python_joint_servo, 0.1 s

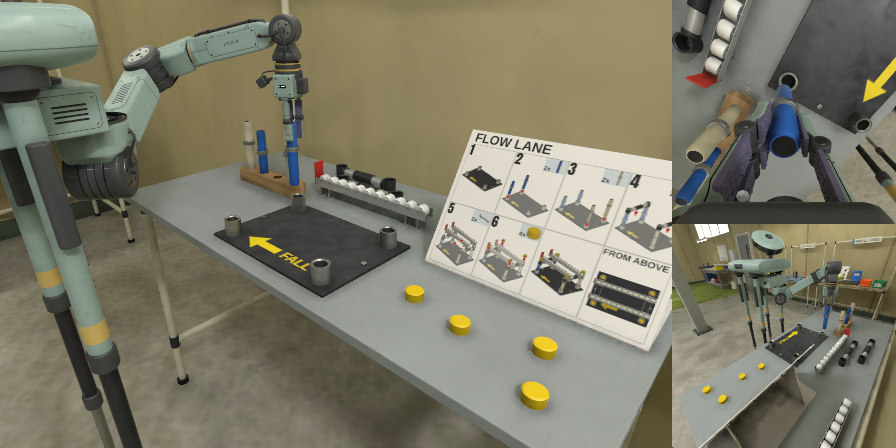R joints -51 115 74 98 -117 -102 8, 690 -33 221, 0 0 -100, -88 -48 0, 26. Torso joints 602. Base. Camera -47 -928 485, 64 64 -42, 70 -71 -2
arm.servo_j([-0.885, 2.001, 1.284, 1.709, -2.043, -1.772, 0.140])
arm.gripper.move(0.026)
torso.move(0.602)
base.move(0.000, 0.000, 0.000)

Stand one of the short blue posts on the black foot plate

arm.servo_j([-0.863, 1.993, 1.296, 1.722, -2.035, -1.752, 0.114])
arm.gripper.move(0.000)
